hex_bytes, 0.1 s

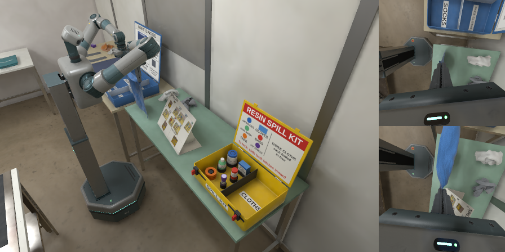R -405 854 1626, 0 100 0, 83 0 56, 3. L -549 856 1835, 0 100 0, 66 0 75, 3. Base. Camera 2094, -2 63 78, 100 4 0

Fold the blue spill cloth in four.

7EF7A1800800800800F6A8297A58007FD7FF83BFFF800800800
